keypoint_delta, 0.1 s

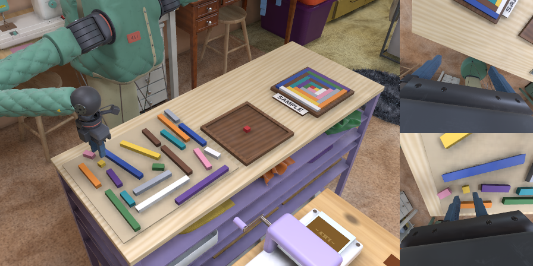R -334 905 907, 0 100 0, 78 0 -63, 30. L 293 691 1531, 0 100 0, -64 0 -77, 110. Camera 983, 0 67 74, 100 0 0

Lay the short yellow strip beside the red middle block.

R500521500 L500500500
